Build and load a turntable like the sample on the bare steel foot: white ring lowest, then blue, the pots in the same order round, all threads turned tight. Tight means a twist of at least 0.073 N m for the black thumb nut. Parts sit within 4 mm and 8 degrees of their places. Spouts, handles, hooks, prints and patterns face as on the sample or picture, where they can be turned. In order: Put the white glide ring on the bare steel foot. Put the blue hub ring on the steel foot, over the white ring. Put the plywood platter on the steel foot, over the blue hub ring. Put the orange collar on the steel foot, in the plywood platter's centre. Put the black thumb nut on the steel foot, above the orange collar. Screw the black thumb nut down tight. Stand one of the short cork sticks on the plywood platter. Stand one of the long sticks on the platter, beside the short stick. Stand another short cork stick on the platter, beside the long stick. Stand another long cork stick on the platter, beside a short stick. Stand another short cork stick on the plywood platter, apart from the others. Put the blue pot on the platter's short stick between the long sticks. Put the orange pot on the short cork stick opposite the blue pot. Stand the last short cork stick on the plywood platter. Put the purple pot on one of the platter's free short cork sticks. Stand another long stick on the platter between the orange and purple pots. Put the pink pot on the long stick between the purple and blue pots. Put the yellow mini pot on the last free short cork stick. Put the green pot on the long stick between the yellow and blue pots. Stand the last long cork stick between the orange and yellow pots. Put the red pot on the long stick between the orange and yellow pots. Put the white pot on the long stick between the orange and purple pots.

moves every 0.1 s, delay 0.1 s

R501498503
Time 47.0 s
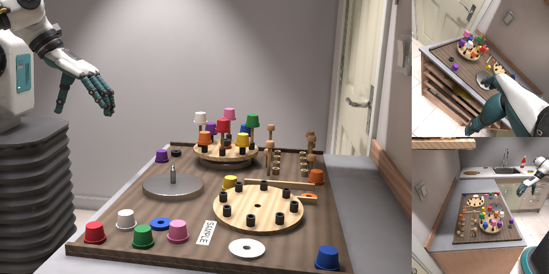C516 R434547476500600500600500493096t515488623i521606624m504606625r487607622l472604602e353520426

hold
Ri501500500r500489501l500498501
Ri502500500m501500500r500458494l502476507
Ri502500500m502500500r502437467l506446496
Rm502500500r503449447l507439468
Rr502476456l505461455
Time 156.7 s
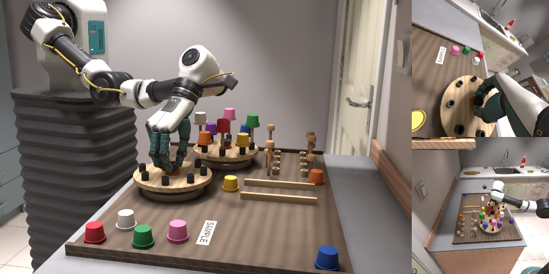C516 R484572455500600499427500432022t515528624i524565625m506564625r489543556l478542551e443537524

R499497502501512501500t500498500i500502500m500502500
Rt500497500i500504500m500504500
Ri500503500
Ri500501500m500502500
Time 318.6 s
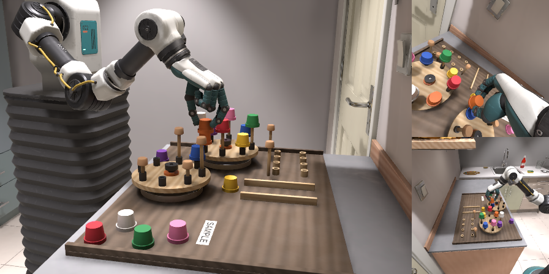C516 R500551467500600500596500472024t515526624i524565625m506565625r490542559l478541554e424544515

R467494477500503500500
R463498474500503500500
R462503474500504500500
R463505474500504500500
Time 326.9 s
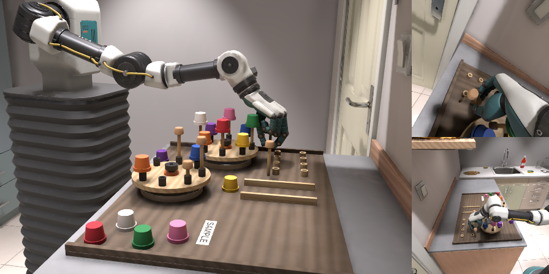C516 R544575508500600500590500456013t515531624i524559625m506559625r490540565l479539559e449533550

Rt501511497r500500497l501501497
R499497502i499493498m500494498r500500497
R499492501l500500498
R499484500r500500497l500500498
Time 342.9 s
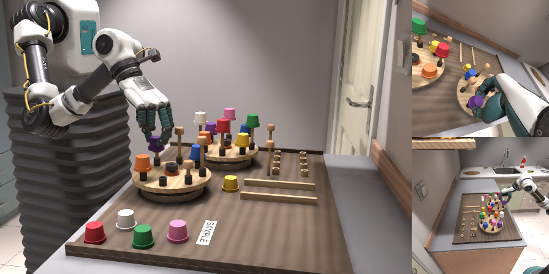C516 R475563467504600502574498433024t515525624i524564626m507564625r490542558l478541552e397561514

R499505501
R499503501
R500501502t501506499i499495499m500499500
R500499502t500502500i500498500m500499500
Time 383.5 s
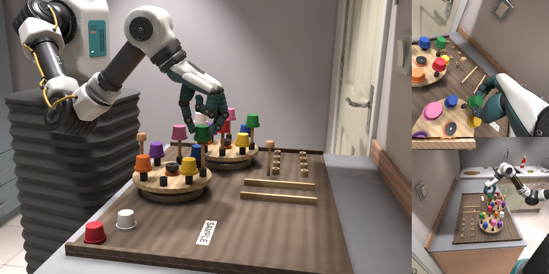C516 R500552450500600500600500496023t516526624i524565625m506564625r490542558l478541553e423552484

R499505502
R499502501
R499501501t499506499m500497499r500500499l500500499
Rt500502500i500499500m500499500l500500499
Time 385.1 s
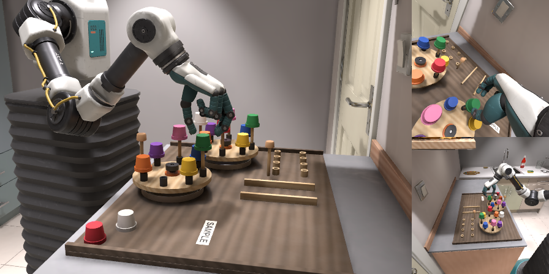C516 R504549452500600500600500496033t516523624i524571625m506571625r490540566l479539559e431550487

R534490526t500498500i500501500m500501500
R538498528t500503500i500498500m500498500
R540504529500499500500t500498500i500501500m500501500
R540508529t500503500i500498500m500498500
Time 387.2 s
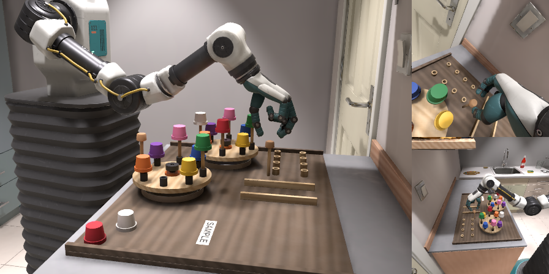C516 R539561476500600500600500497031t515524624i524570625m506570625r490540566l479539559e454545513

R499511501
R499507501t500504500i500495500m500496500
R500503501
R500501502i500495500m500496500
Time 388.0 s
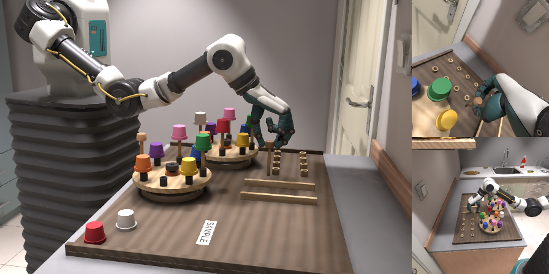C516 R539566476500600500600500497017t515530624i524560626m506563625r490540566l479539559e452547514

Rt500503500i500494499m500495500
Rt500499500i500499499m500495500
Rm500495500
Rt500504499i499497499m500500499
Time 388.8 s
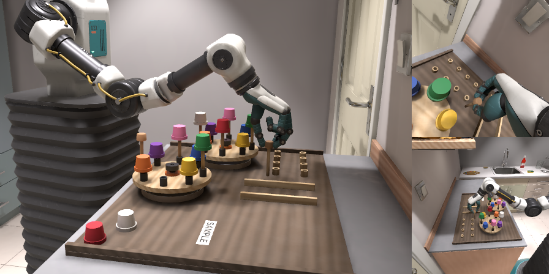C516 R539566476500600500600500497013t515530624i524557626m506559625r491540563l479539557e453547514

R495487497m500496498r500500497
R488478493i499494498l501501498
R481472489t501509498r500500497l500500498
R474468485l500500498
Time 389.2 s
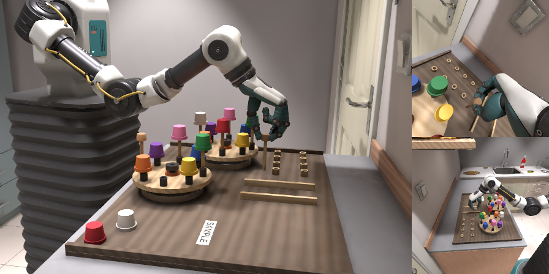C516 R534558472500600500600500497012t515530624i524557626m507558625r491540560l479540554e452546510

R470467481r499500497l500500498
R468467480t501510497i498494498r499501498l500501498
R468466480t501512497
R468467480i498493498r500501499l500501499
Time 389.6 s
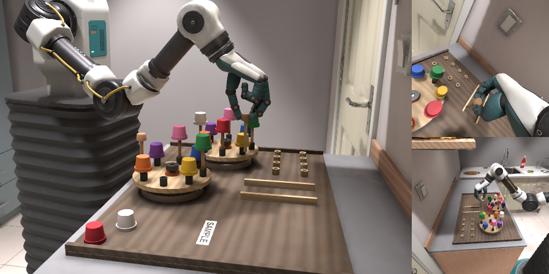C516 R520544463500600500600500497012t515531624i524557626m507558625r490540557l479540552e447544499

R468467480m499496498r500501499l500501499
R467470479t501511497
R465475478
R463487477i499493497r500502499l500501500
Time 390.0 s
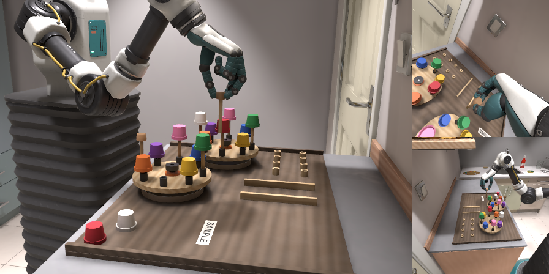C516 R506532454500600500600500497012t515531624i524557626m506559625r490541557l478541551e438540486

R463499477
R466512478
R470523481
R474529485
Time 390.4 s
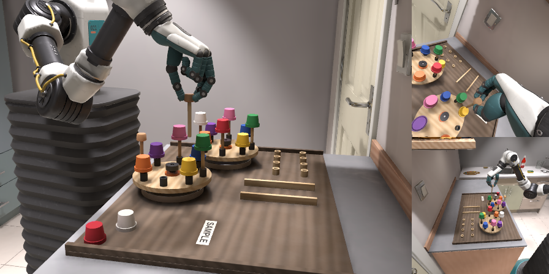C516 R491537444500600500600500497012t515531624i524557625m506558625r490543556l478542551e418542473

R480529488
R487522492
R492513496
R496505500
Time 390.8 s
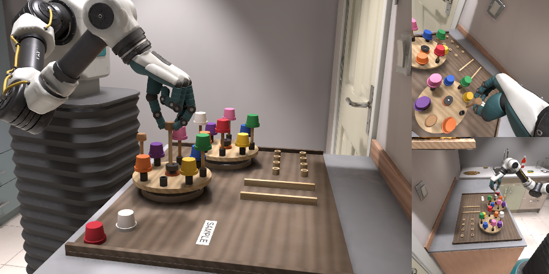C516 R484547439500600500600500497012t515531624i524557625m506558625r490543556l478542551e404544470

R499501501
hold
hold
hold
Rt502511497i498492497m500497499
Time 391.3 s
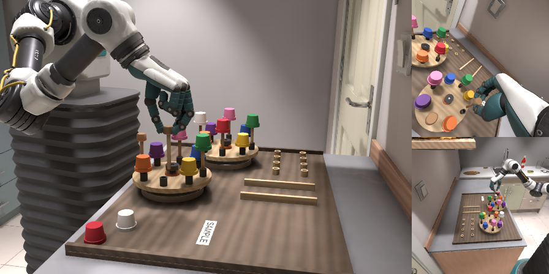C516 R484548439500600500600500497012t515531624i524557625m506558625r490543556l478542551e403544470

hold
hold
R496500500501500500500
R493502498503500500500
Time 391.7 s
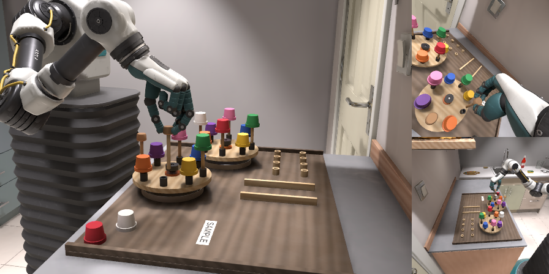C516 R484548439500600501600500497012t515531624i524557625m506559625r490543556l478542551e402544469

R493503497504500500500
R494502497504500500500
R496501499
R498501501
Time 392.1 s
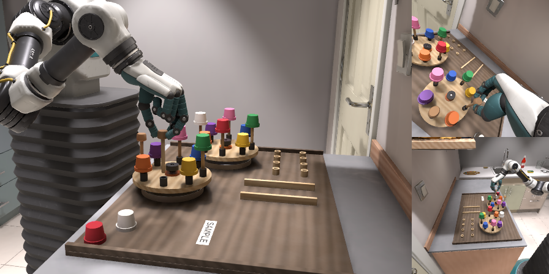C516 R481550437500600506600500497012t515531624i524557625m506559625r490543556l478542551e398542468

R499501502
R500501501
R500502501
R499502501
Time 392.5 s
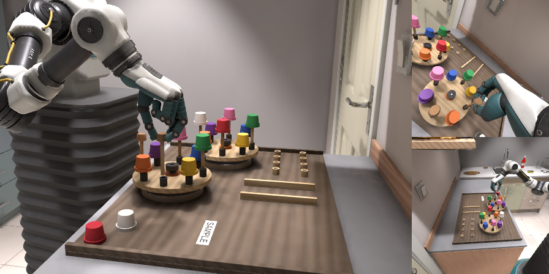C516 R481551437500600506600500497012t515531624i524557625m506559625r490543556l478542551e397543468

R499502502
R499502502
R500501502
R500500501
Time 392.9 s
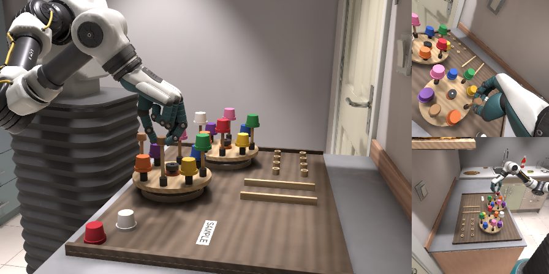C516 R481553438500600506600500497012t515531624i524557625m506559625r490543556l478542551e396543468

hold
hold
hold
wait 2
R500499502500500499500t503515495i497489496m500495498
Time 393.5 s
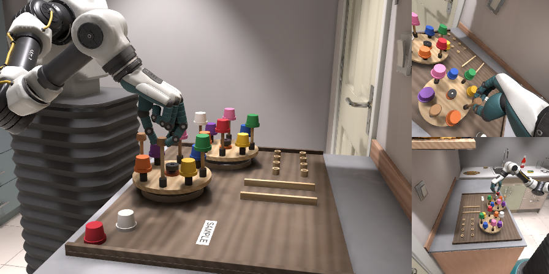C516 R481553437500600506600500497012t515531624i524557625m506559625r490543556l478542551e397543468

R500500501501500499500t503516495m500494498
R499502498503500499500
R499504495505500499500i498488495
R499504495507501498500
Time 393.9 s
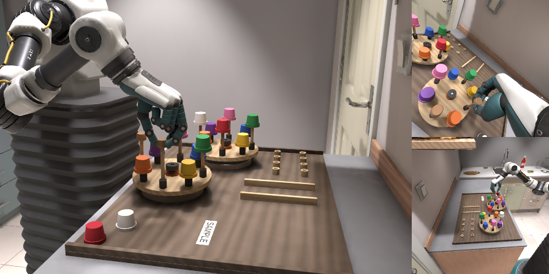C516 R481555436502599510600499497011t515531624i524556625m506558625r490543556l478542551e396543468

R498504495507501498500
R499506498
R500508500
R500508502
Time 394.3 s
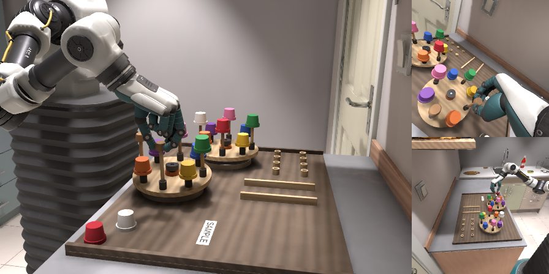C516 R481555435504599516600497496011t515531624i524556625m506558625r490543556l478542551e395541467

R500508502501499501500
hold
hold
R501510502t503520493i497488495
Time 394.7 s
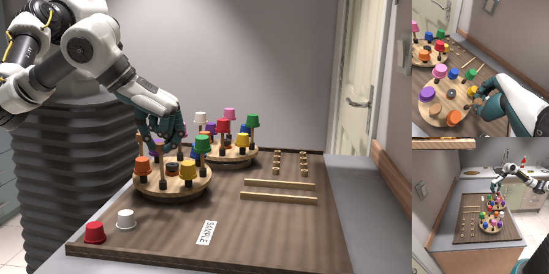C516 R481556435504599517600497497011t515530624i524555625m506558625r490543556l478542551e395541467

R501512503t504524491i496486494m500493497
R501515504t503525491i497489496m500490495
R501517504
R501518503i497488495
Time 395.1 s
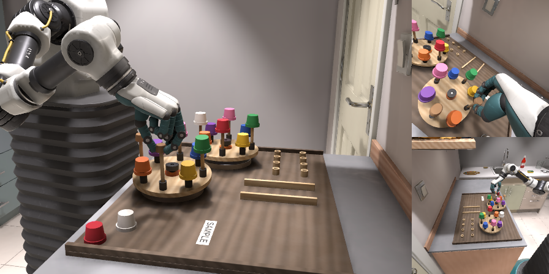C516 R481557436504599516600496497011t515531624i524556625m507558624r490543556l478542551e395542467

R501519503
R501519502
R501518502
hold
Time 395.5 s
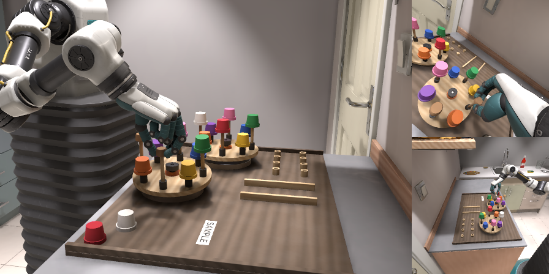C516 R481559436504599516600496497011t515531624i524556625m507558624r490543556l478542551e394543468

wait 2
R501512502
R500508501
R500504501
R500501501500500501500
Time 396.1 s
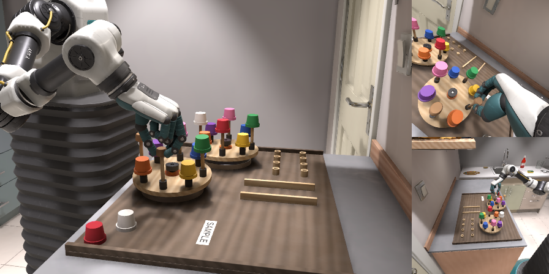C516 R481558435504599517600497497011t515531624i524556625m507558624r490543556l478542551e394542467

R501498504497501501500
R501496507494501501500t502519494i498490497m499492497
R501495508493500501500t501506499i499497499m500497499
R501495508494500501500t500499500i500501500m500501500
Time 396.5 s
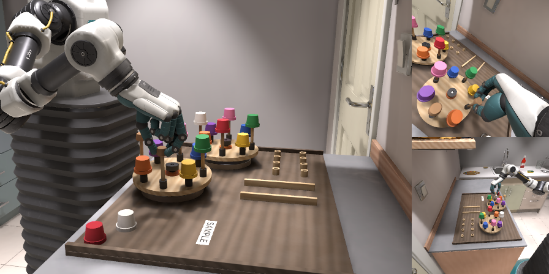C516 R481558436502599511600498496011t515531624i524557626m507558625r490543556l478542551e394544468

R500495506496500501500t500497500i500503500m500503500
R500496503t500495499i500505499m500505499
Rt500491500i500513500m500511500r500498504l501498503
Rt500494500r500499504l500499503
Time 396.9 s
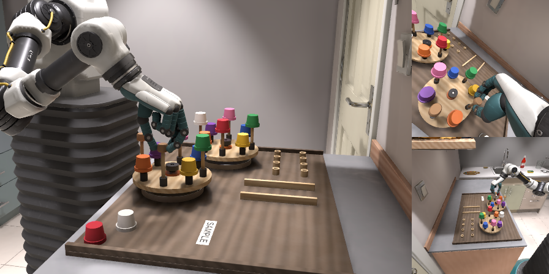C516 R482556438501600507600499496020t515527624i524561625m507562624r490543556l478542551e395544469

Rt500498501i500507501m500506501r500498507l500499504
Ri500501500l500499502
R499497502499500500500t500497500i500503499m500504500r500500504l501498504
R498494499499499500500r500500502
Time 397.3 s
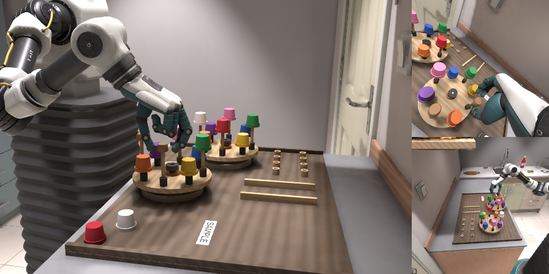C516 R482556438501600507600499496033t515523625i524570626m507570625r490540563l478540555e395544469

R495491495t500497500i500503500r500500502l501500504
R490489487499498500500l500500502
R485490480499497500500r500500501
R480497473499496500500
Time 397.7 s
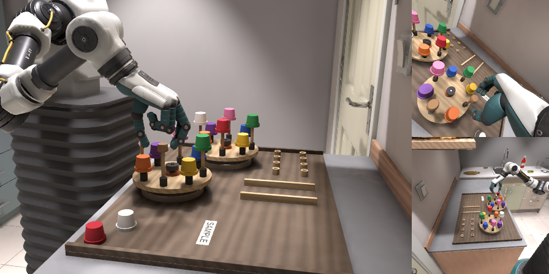C516 R479553433501600505600499499039t515520624i524574625m507574625r490541565l479539559e392539465

R477507469498496500500
R477516468498496500500
R477520468498495500500
R478522469498495500500
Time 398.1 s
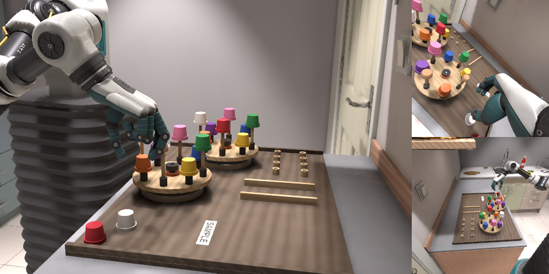C516 R469558419501600503600499505039t515520624i524574625m507574625r490541566l479539559e387534463

R478522469497496500500
R480520472497496500500
R482518475498496500500
R487513483499497501500
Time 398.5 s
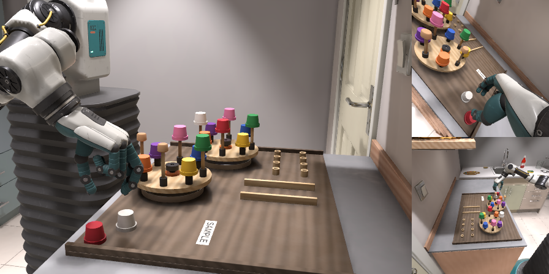C516 R460568405501600500599499512039t515520624i524574625m507574625r490541566l479539559e389533462

R491507491
R495502497
R498499501499500500500
hold
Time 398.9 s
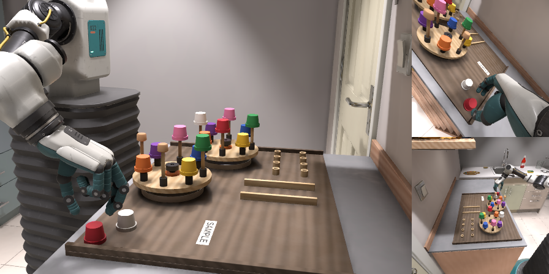C516 R456571401500600500599500514039t515520624i524574625m507574625r490541566l479539559e392533462

hold
hold
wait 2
R500504501
R500511501
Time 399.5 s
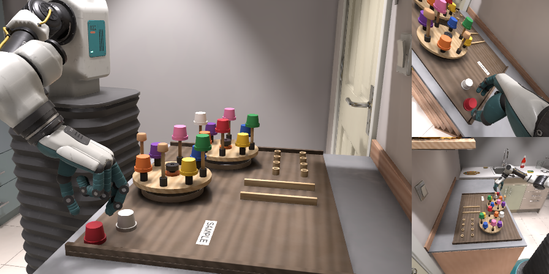C516 R456572401500600499599500514039t515520624i524574625m507574625r490541566l479539559e392533462

R500514502
R499512502500500500500
R499509502
R499507502t500506500i500495500m499495500
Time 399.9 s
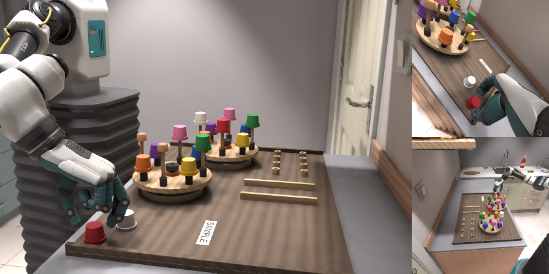C516 R457578401500600500599500514039t515520624i524574625m507574625r490541566l479539559e393535463

R499504502
R499501502i500495500m500495500
Rt500505500i500495500m500495500
Rt500504500i500495500m500495500
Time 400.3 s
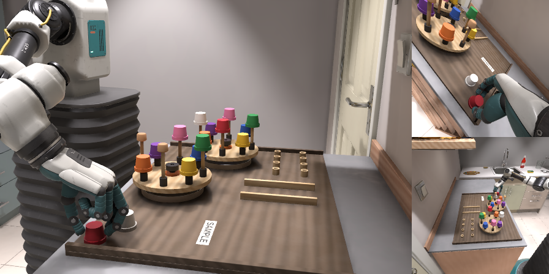C516 R457580401500600500599500514028t515525624i524568625m506569625r490541566l479539559e393536464

Rt500504500i500494500m500495500
Rt500502500i500499500m500499500
Rt501507498i499498499m500499499r500500499l500500499
Rt501509498i499498499m500498499r500500497l501500497
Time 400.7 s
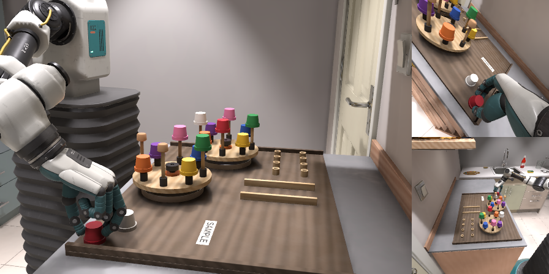C516 R457580401500600500599500514025t515526625i524566626m506566626r490541566l479539559e393536464

Rt501510498i499495499m500496499
Rt500508498i499494499r500500497l501501497
Rr500500497l501500498
Rl500500498
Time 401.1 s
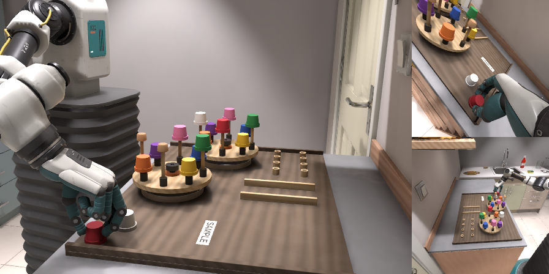C516 R457580401500600500599500514023t515528625i524566626m506566626r490541562l479539556e393536464

R500495502r500500497l500500498
R502490504
R505481509
R509473517t501508498r499501498l500501499
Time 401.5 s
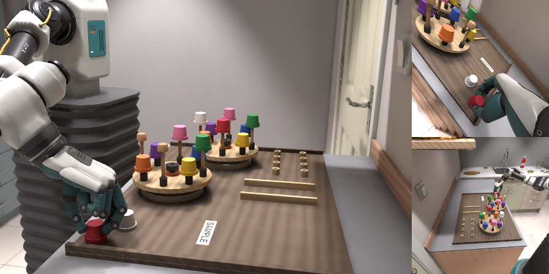C516 R458578401500600500599500514023t514527624i524565626m506566626r491540559l479539554e392535463

R514468525
R518466531
R520464534
R521465534
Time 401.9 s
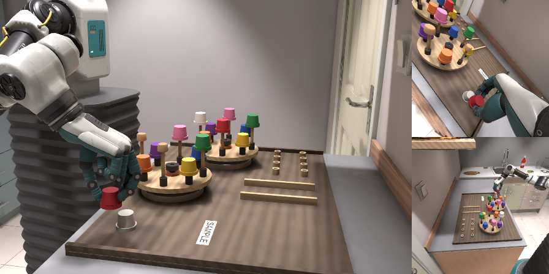C516 R464564412500600499599500514023t515527624i524565626m506566626r490541558l478540553e388535463

R521467534
R522468536
R522471535
R521477533
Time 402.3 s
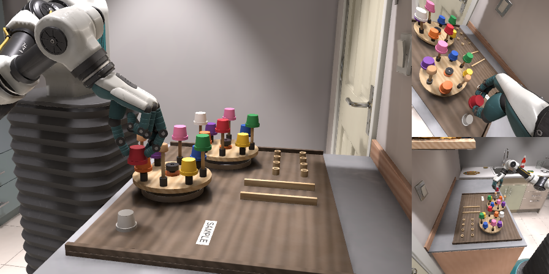C516 R474551427500600499599500514023t515527624i524565626m506566626r490541558l478540553e394537464

R517485528
R512492520
R507496512
hold
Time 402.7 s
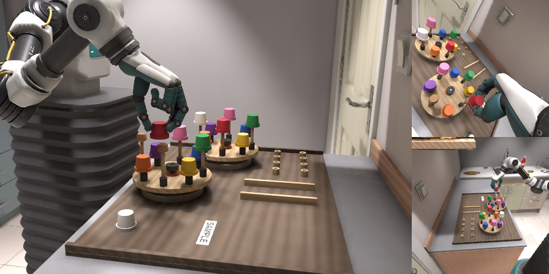C516 R481546437500600499599500514023t515527624i524565626m506566626r490541558l478540553e401540467

hold
hold
hold
Rt502508498m500496498r500501499l500501499
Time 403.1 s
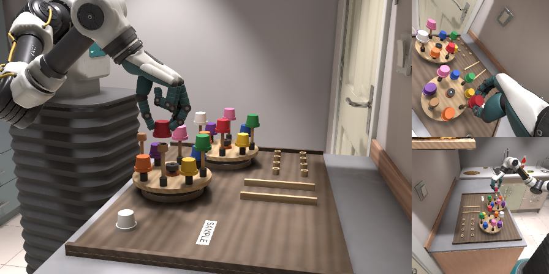C516 R481546437500600500599500514023t515527624i524565626m506566626r490541558l478540553e401540467

hold
hold
R499502502501500498500
R498506502502500497500
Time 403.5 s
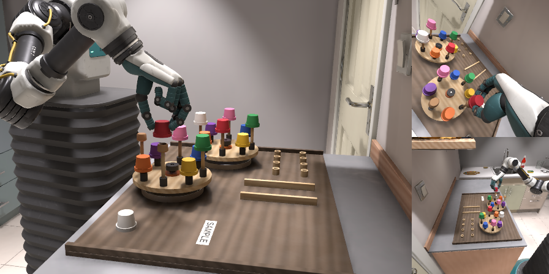C516 R481546437501600500599499514023t515527624i524565626m506565625r490542557l478541552e399540467

R497509502
R498511502
R500512501
R500511501
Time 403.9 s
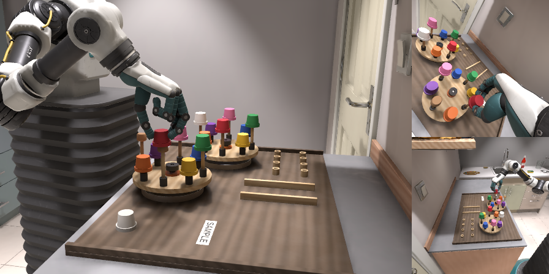C516 R481552437503600501599497514023t515527624i524565626m506565625r490542557l478541552e396541467

R500509502
R499506502
R499503501
R499501501t500506499i500497499m500497499
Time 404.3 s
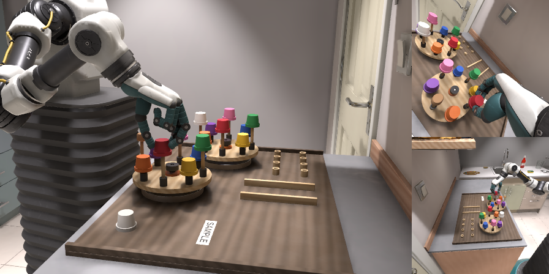C516 R481555437503600501599497514023t515527624i524565626m506565625r490542557l478541552e394543467

Rt500502500i500499500m500499500
R500497502t500499500i500501500m500501500
Rt500497500i500503500m500503500
Rt500495500i500505500m500505500
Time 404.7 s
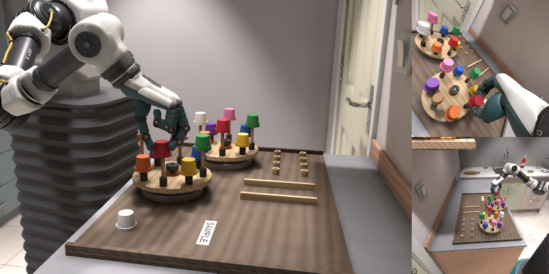C516 R481555438503600501599497514027t515525625i524567626m506567625r490542557l478541552e394543467

Rt500493500i500509500m500508500r500498503l500500502
Rt500496500i500507500m500506500r500498506l501498505
Ri500503500r500499506l500499504
R499497501r500500503
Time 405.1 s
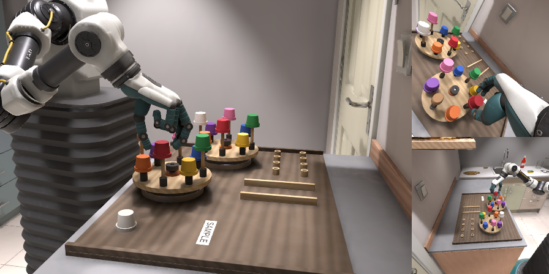C516 R481555438503600501599497514040t515520625i524575626m506574625r490540562l478540556e394543467

R498493499r500500502l500500502
R497488496500499500500r500500502
R493485488500497500500r500500502
R488486479499496500500r500500502l500500501
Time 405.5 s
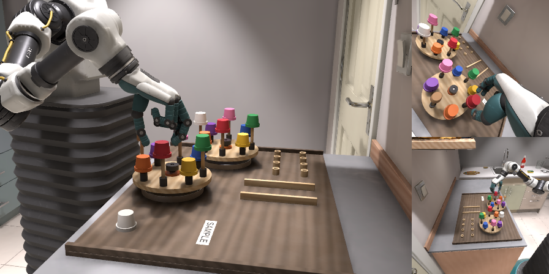C516 R479552435503600502599497516040t515520625i524574626m506574625r490540565l478540558e395540466

R484497473499495501500
R483510471500494501500l501500501
R484523471500494501500
R485532474499494501500
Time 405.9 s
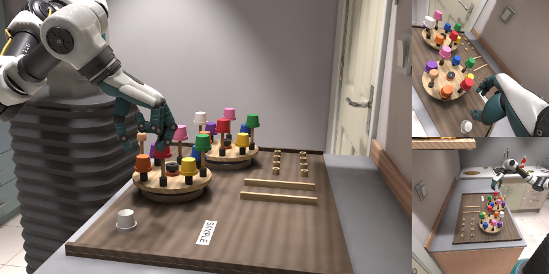C516 R472556422501600502597498524040t515520625i524574626m506574625r490540566l479540559e395536464

R487535478499495500500l500499501
R489531482499496500500
R492522488
R495512493499499501500
